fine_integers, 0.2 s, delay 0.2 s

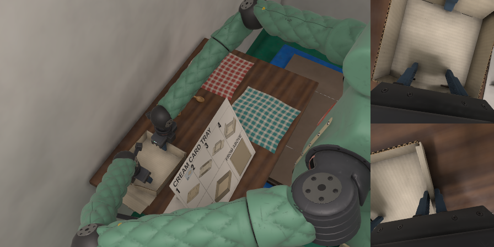R 698 -87 22, 0 -5 -100, -9 -99 5, 14. L 711 77 17, -1 -34 -94, -100 5 -1, 70. Base. Camera 136 738 1534, 29 -51 -81, -87 -49 -1
69755,-8689,2205,30876,-1387,-14,1393,71098,7671,1744,19806,-20782,3553,6978,0,0,0

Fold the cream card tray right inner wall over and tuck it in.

69720,-8648,2111,30995,-1400,-24,493,71015,7554,1094,19831,-20824,3708,6970,2,8,2
